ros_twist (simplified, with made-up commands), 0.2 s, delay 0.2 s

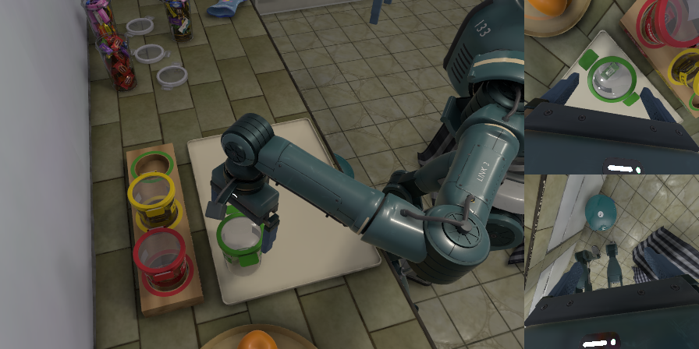R 371 -190 194, 0 0 -100, 0 -100 0, 110. L 374 555 135, 4 9 -100, 97 -24 2, 110. Base. Camera 146 897 772, 31 -56 -77, -88 -48 0

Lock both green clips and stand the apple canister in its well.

right_twist: {linear: {x: 0.000, y: 0.000, z: 0.000}, angular: {x: 0.00, y: 0.00, z: 0.00}}
right_gripper: {position: 0.110}
left_twist: {linear: {x: -0.002, y: -0.001, z: 0.002}, angular: {x: 0.42, y: -0.19, z: -0.53}}
left_gripper: {position: 0.110}
cmd_vel: {linear: {x: 0.000, y: 0.000}, angular: {z: 0.00}}
